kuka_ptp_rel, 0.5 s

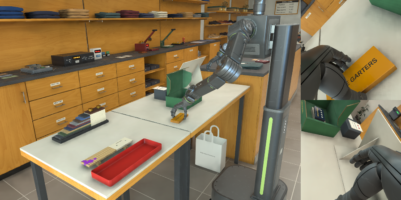R joints 71 76 -98 110 92 -30 -24, 451 -277 991, 2 3 -100, 64 76 3, 74, tips 13 -4 104, 18 83 105, 3 83 105, -11 83 102, -23 80 90. L joints -28 57 -16 106 2 -33 62, 342 374 815, 3 0 -100, -99 -13 -3, 61, tips 13 -6 105, 17 -87 105, 3 -71 106, -10 -71 102, -22 -68 94. Torso joints 860. Base. Camera -438 1532 1372, 63 -72 -31, -76 -65 -3

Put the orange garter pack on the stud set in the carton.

R: GRIP(74.2)
L: PTP_REL {A1 -3.25, A2 3.65, A3 3.05, A4 5.00, A5 1.73, A6 -2.39, A7 1.55}
L: GRIP(36.8)
L: SET_thumb({thumb_x 0.8, thumb_y -16.7, thumb_z -1.8})
L: SET_index({index_x 0.0, index_y 11.5, index_z 1.9})
L: SET_middle({middle_x 0.7, middle_y 6.7, middle_z -1.1})
L: SET_ring({ring_x 0.0, ring_y -1.1, ring_z 0.0})
L: SET_little({little_x -0.3, little_y -2.7, little_z -0.3})
